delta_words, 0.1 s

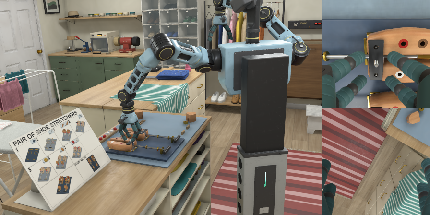R 345 230 2012, 0 100 0, -100 0 -9, 112, tips 19 -66 131, 19 66 131, -19 66 131, -19 -66 131. L -187 636 1509, 0 100 1, -92 0 40, 27, tips 19 22 132, 19 -22 132, -19 -21 131, -19 21 131. Base. Camera 1605, -2 31 95, 100 5 0

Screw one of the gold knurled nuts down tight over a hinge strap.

R right 0 tipaway 0 L right 10 up 14 away 11 cw 5 open 7t500504499i500496499m500496499r500505500 B500500500
